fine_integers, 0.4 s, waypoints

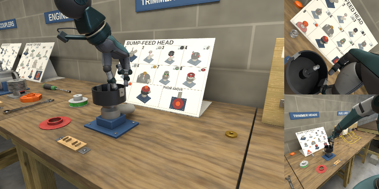R 613 107 145, 6 -13 -99, 93 36 1, 18, tips 15 23 124, 15 68 126, 7 43 69. Base. Camera 394 -363 263, 50 82 -29, 85 -53 -2
61278,10736,14456,17143,24835,-1116,1789,1546,2277,12445,1544,6818,12561,686,4315,6878,0,0,0

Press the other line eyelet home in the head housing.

60496,10353,15843,17143,24833,-1116,1506,1533,2534,12444,1560,6733,12568,586,4315,7378,-41,0,-1
